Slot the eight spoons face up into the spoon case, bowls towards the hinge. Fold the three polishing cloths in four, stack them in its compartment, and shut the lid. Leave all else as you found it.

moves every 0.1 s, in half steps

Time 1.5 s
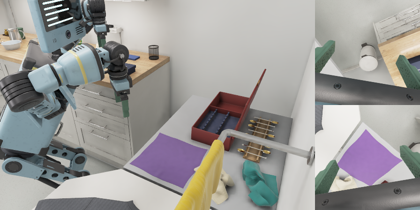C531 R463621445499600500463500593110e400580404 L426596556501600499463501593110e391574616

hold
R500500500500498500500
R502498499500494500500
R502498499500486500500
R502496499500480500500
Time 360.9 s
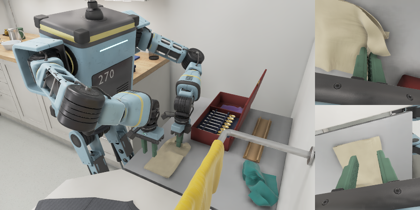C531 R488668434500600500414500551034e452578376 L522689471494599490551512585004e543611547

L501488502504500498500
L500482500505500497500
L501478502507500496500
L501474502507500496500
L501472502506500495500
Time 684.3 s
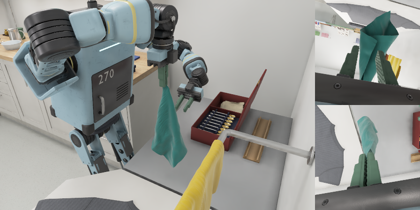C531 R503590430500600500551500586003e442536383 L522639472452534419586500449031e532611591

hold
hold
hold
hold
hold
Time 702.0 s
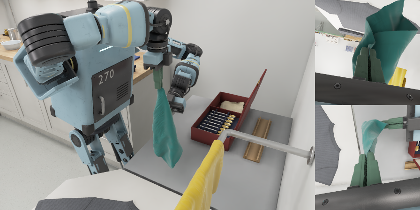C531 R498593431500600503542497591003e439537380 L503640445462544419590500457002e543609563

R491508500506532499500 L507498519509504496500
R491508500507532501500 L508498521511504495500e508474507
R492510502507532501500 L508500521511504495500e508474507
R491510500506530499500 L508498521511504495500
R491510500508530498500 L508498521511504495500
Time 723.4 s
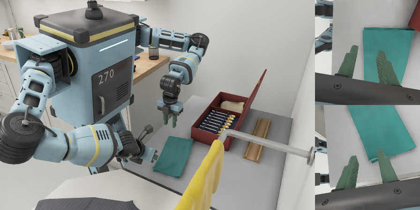C531 R490668432535574557586500449035e415590362 L512669484500600500586500448034e549591547

R497498495498498501500 L501500497500496500500
R492496488497496499500 L499500494500492500500
R487492482495494498500 L499500489500488500500
R480490474491492500500 L499500485500484500504
R475486463488490499500 L500500478500478500500
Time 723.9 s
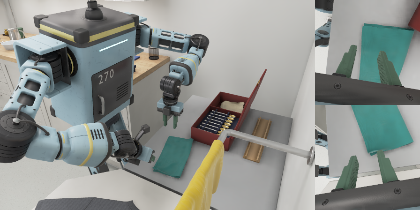C531 R487666427532577555588496454035e412588361 L512668481500600500591500458038e549592545

R470484457487488497500 L500502473500474500500
R465480453486486498500 L499502471500472500500
R462480452484484499500 L499500471500470500504
R464480451484484499500 L499500471500470500500
R464480451484484499500e455478500 L501500470500470500500
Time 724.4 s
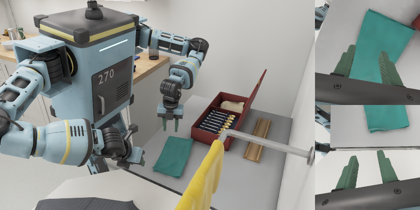C531 R477661413527584547594489467035e399583360 L512669473500600500599500485042e547595539

R464480451486486498500e456480502 L499500471500470500500
R464480451486486498500 L499500471500470500504
R465482453484484499500 L499500471500470500500e495504476
R465480453484484499500 L501500470499470498500e493500477
R467484456486484498500 L501500470499470498500
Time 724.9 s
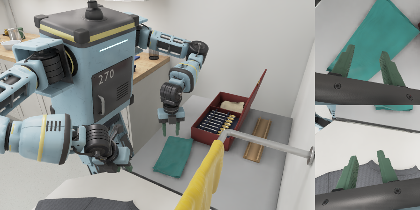C531 R467655400522590538597483484035e386579362 L512669465500600500599500515046e546597532

R470488462487484500500 L499502471500470500504
R472490467487484500500 L498502470500468500500
R474490470487484500500 L497502468500470500500
R473492473487484502500 L497506468500470500500
R474494475487484502500 L496508466500470500500
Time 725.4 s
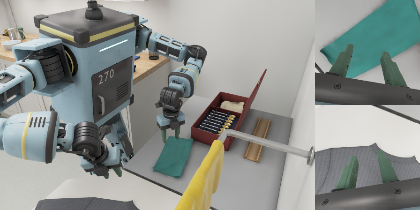C531 R460653392517594531598482500035e378578364 L511670457500600500592500540050e543600526

R474494475487484502500 L496510464499470498500
R474494475487484502500 L496512464499470498500
R476494474487484502500 L495514462500468500500
R478494478487486502500 L495512462500468500500
R481494480489488501500 L495514462500468500500e482508469
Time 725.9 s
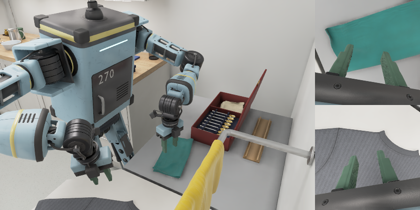C531 R453651385512597521597484517035e372578365 L510673447500600501575500566050e538604517

R486496485494490501500 L493514463499470498500
R490498489495494503500 L492512462497470499500
R495498494496496500500 L494512461498470501500
R496498497 L496514464500470500500
L495514467500472500500
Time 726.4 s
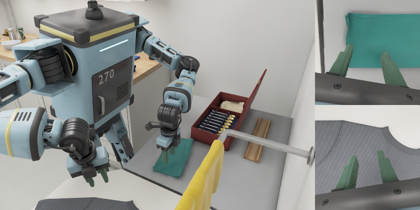C531 R451650382511598518596485523035e370579366 L508677436500600500550500586050e532607508

L496510470499476498500
L496508475499480498500
L496506484500486500500
L497504490500492500500
L499502494
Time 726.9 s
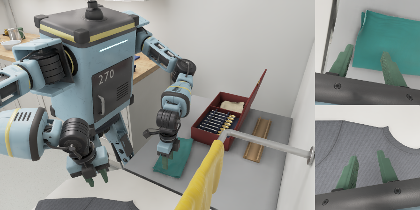C531 R451650382511598518596485523035e370579366 L508679431500600500538500593050e527609503

hold
hold
hold
L500506500500498500500
L500512500
L497522499502498499500
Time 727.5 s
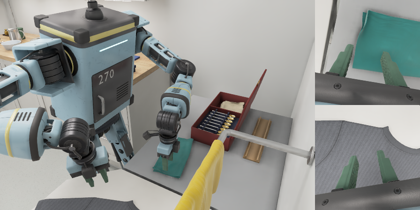C531 R451650382511598518596485523035e370579366 L508681430500600500537500593050e527610503

L496530497504496498500
L496530497504496498500
L498526496502498499500
L499520498502498499500
L500514500e496500496
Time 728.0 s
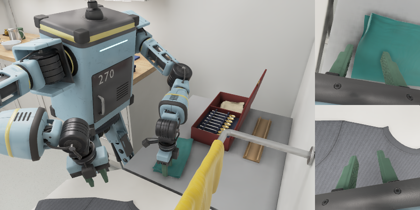C531 R451650382511598518596485523035e370579366 L507688430501600503534497594050e523613501

L500510500
L500508500
hold
L500502500500500500497
hold
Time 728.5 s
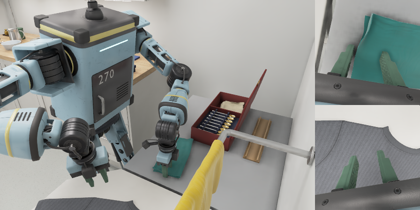C531 R451650382511598518596485523035e370579366 L507689430501600503534497594047e522613500

L501500502500500500496
L502500504
L503500505500500500493
L503500505
L503500505502500499496
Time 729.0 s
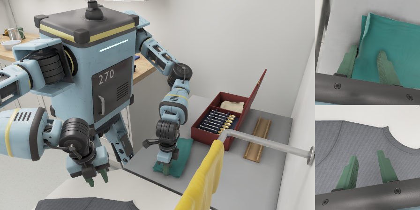C531 R451650382511598518596485523035e370579366 L508689431501600503534496594032e523613501

L503500505
L501500506502500499494
L501500506
L503500505502500499495
L503500505
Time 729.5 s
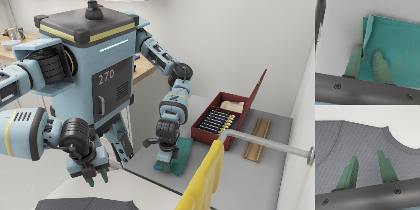C531 R451650382511598518596485523035e370579366 L508689433502600505534495594021e523613502

L503500505503500501495
L503500505
L503500505502500499495
L501500506504500498500
L501500506505500497496
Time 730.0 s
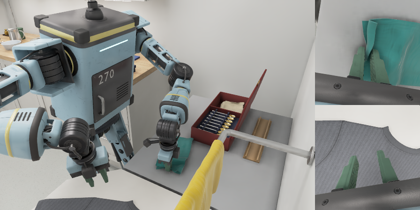C531 R451650382511598518596485523035e370579366 L509689434503600508534492594008e524613502

L503500505505500497500
L503502505504500498497
L502502504504500498500
L502500504504500500504
hold
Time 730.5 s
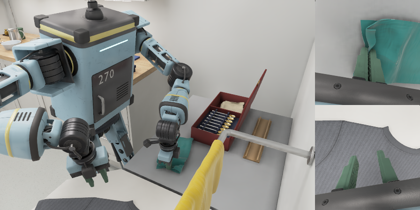C531 R451650382511598518596485523035e370579366 L509689435504599512534488593002e523613501

hold
hold
L500502500499500498495
hold
hold
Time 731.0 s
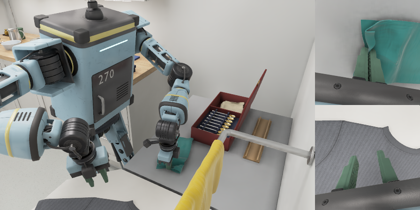C531 R451650382511598518596485523035e370579366 L509689435504599511534488593002e523613501

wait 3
L500500500
L498496501498500501500
L499492503496500502500
L501488502495500503500
L503486501493500504500
L501484502491500504500
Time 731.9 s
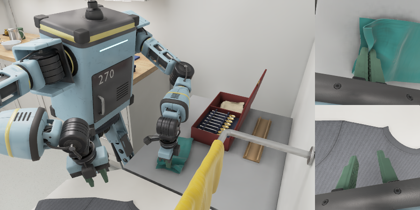C531 R451650382511598518596485523035e370579366 L509687436503600507534492594002e526612504

L502482504491500504500
L501482502493500504500
L501480502495500503500
L501478502496502502500e514484511
L502474504496502502500
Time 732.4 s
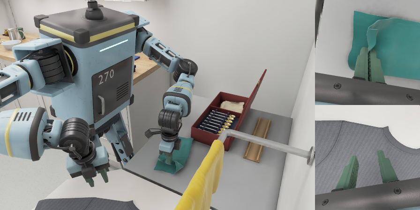C531 R451650382511598518596485523035e370579366 L509681436500600501535499594002e530610508

L503472505498502501500
L503472505500502500500
L502472504500504500500
L499478503
L499484503
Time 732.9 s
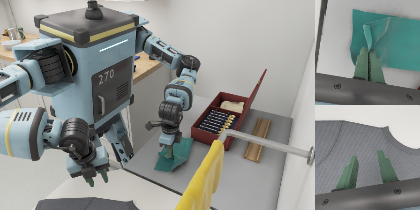C531 R451650382511598518596485523035e370578366 L510674437500600500537500593002e533606510

L501490502
hold
hold
hold
L499504498
L499510498
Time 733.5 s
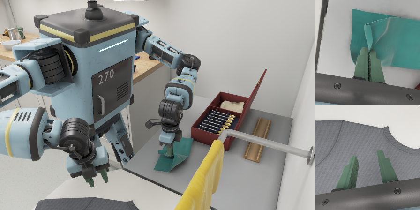C531 R451650382511598518596485523035e370578366 L510673438500600500537500593002e533606510

L499518498
L498524496500498500500
L498528496500496500500
L498530496
L500528496499498498500
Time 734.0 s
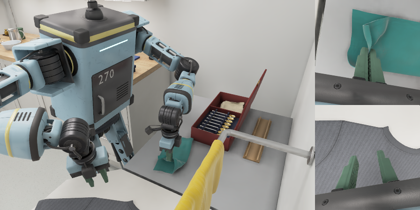C531 R451650382511598518596485523035e370578366 L510680437500600500535500594002e531610509

L500526496499498498500
L498522496500498500500
L496520497
L498516496
L499516498
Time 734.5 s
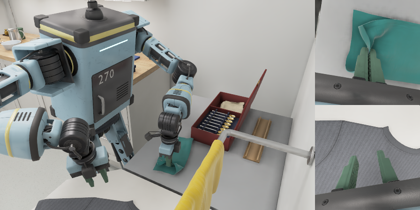C531 R451650382511598518596485523035e370578366 L509686436500600500534500594002e528613508

L499514498e498500496
L500510500
L502508499
L502506499500500500510
L498502496500500500506
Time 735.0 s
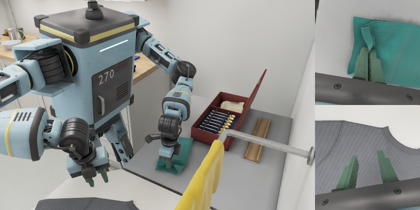C531 R451650382511598518596485523035e370579366 L509688435500600500534500594004e528613507

L497500495500500500513
L496500493
L497500490500500500520
L497500490
L496500491500500500510
